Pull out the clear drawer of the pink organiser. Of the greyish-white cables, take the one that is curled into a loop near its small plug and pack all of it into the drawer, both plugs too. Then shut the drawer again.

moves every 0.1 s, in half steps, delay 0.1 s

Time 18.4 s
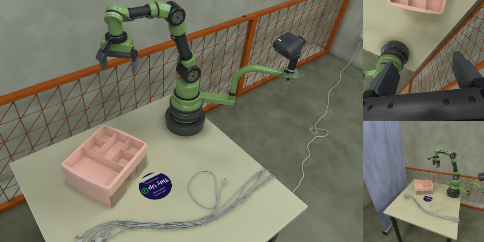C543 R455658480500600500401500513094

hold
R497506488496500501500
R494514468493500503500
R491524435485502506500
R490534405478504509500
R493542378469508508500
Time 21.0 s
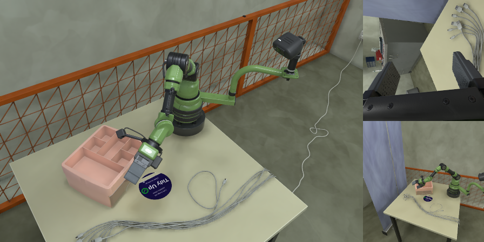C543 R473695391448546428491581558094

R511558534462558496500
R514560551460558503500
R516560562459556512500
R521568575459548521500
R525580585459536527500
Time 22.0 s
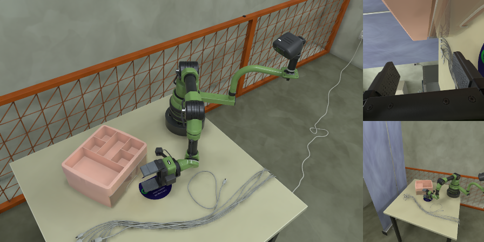C543 R478726415411504454498599511094

R484518509
hold
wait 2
R498500501
R489506504
R477510511
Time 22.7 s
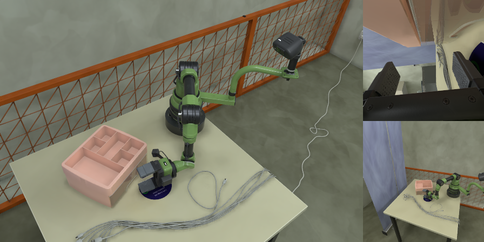C543 R475731418411503454498599511094

R471510514
R471508514
R475504512
R478502511
R486496508
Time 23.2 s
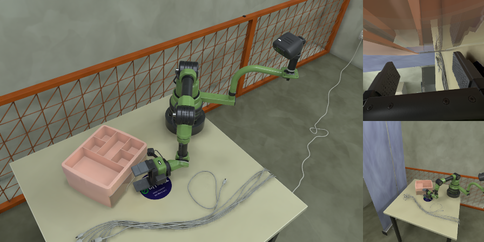C543 R470733420411503454498599511094

R495492504
R500490500
R502492499
R512494493
R526496485
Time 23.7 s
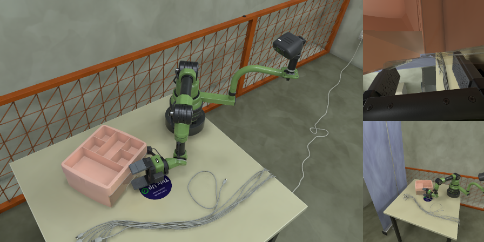C543 R468731421411504454498599511094

R544498476
R559500470
R571500463
R577500461
R573498462
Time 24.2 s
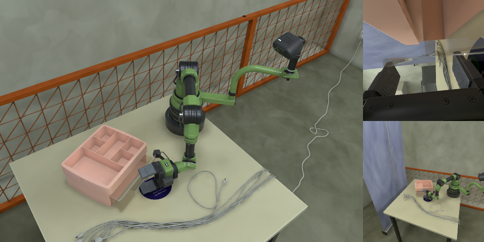C543 R478731416411503454498599511094

R564500466
R550500474
R536500482
R520504490
R509508494
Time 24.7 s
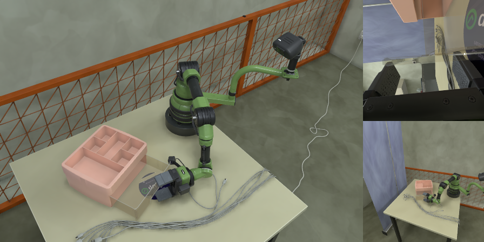C543 R491731409411503454498599511094

R505508496
R507504495
R514502492
R518500491
R517500493
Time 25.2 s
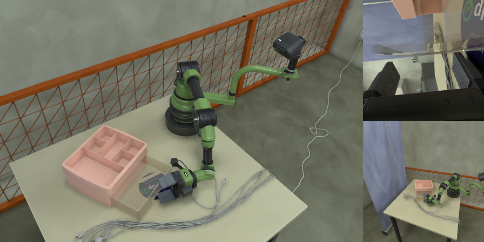C543 R493732408411503454498599511094

R509500496
hold
hold
hold
R507482491501496497460
R519462477504490494460
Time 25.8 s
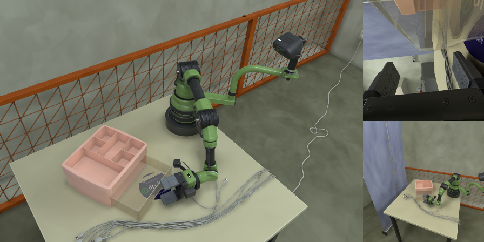C543 R495732407411503454498599511094

R541442456509476486460
R558434440515462479467
R574446432521450477500
R585464432525442477500
R590484440529438480500
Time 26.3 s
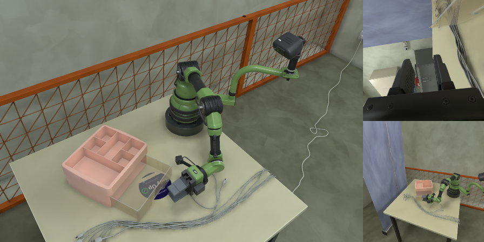C543 R505721397424517438507598519036

R594494450530436484500
R596502464532436489500
R596504475534436493500
R594508488533436497500
R592510500534436499500
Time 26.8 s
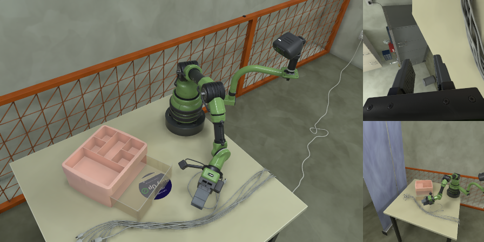C543 R525719387462542417502590545036

R587514513534436504500
R580516522535436508500
R572516534537436511500
R564516541536438514500
R552518550536440516500
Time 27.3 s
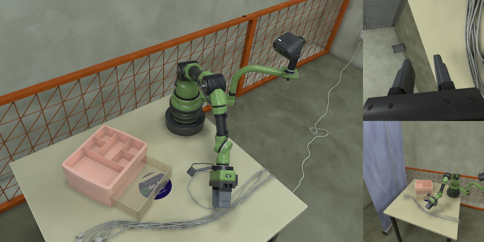C543 R544722389500563423473574561036

R544520558537440518500
R534520564539442521500
R523518568537442524500
R511518571538444526500
R499518574537444528500
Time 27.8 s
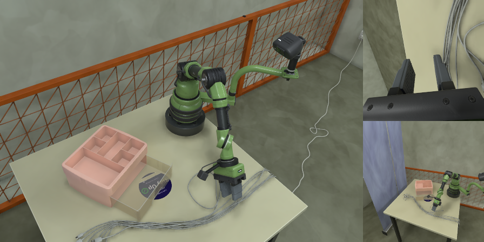C543 R554726402519584449435550558036

R488518574538446530500
R478520573538448530500
R471524568539450532500
R465530559537454533500
R468534545531462529500
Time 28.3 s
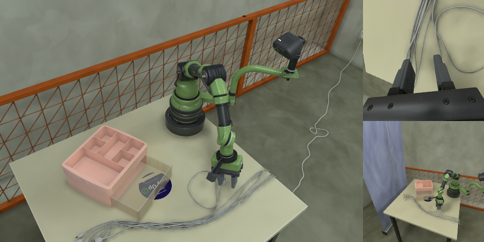C543 R551730418513598482408519534036

R475532529523472521500
R484522515513484512500
hold
hold
hold
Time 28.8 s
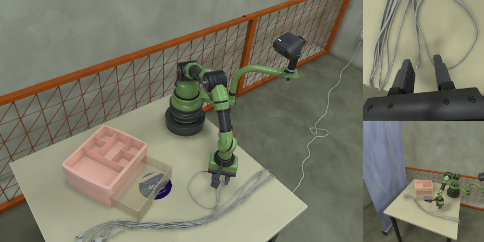C543 R546735425500600500401500516036

R502518499500502500500
R504536499
R504556499500504500500
R503562497
R501556497
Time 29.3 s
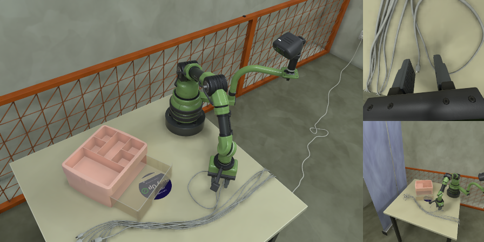C543 R547741425500600500402500518036

R502542499
R500522500
R500510500
hold
hold
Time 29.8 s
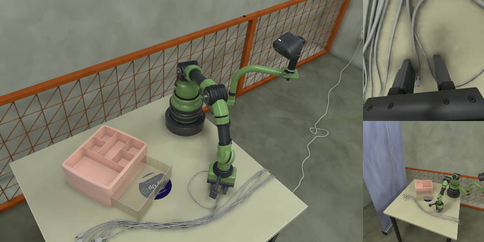C543 R547749424500600500402500518036

R500502500500500500497
hold
R500502500500500500497
hold
R500502500500500500497
hold
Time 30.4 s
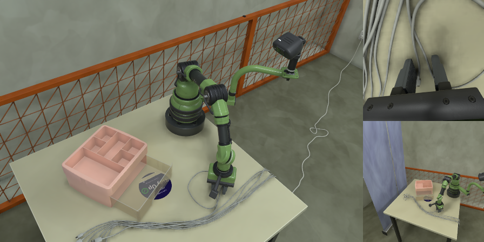C543 R547749424500600500402500518030

R500502500500500500497
hold
R500502500500500500497
hold
R500502500500500500497
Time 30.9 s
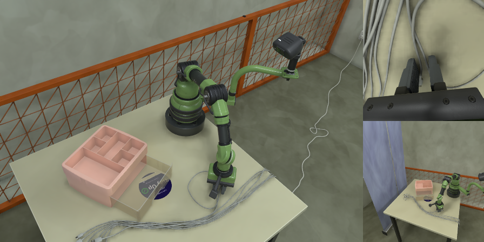C543 R547749424500600500402500518021

hold
R500502500500500500497
hold
R500502500500500500497
hold
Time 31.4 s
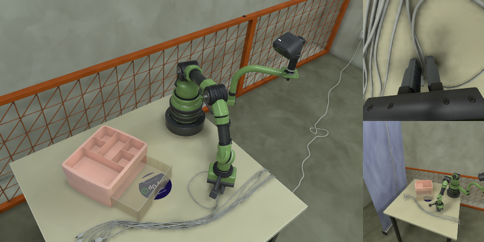C543 R547749424500600500402500518015

R500502500500500500497
hold
R500502500500500500497
hold
hold
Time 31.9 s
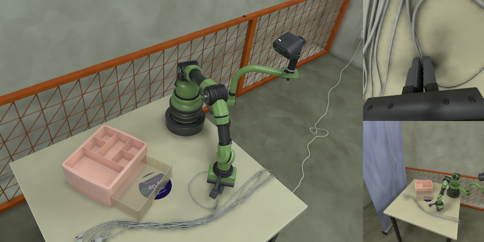C543 R547749424500600500402500518006

hold
R499478498
R498452494500502500506
R496414489
R492390486500504500500
R490372480497510499500
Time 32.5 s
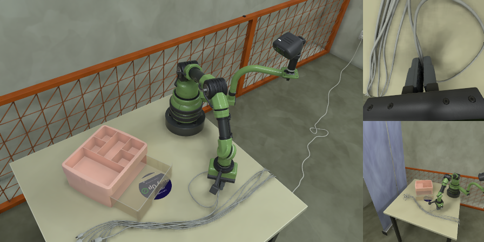C543 R546739423500600500402500519006

R488368475496516500500
R486368471492526497500
R485370467487534494500
R482368460482542492500
R478362455481548490500
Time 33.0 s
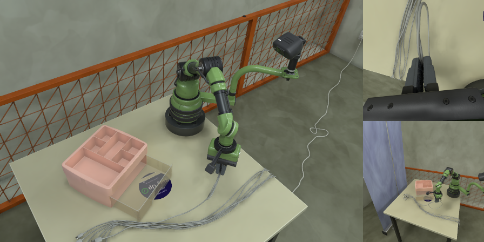C543 R543710417502600493407504536006

R474358452476552488500
R472354451468552485500
R471356449460550481500
R469356448453546478500
R466360451449544475500
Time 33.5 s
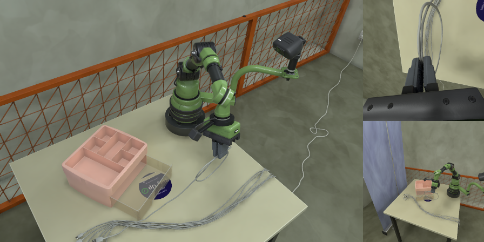C543 R538679407506595470428525564006

R463362456447544474500
R463366465448542471500
R460368471447542469500
R460370479450540466500
R456370487451540463500
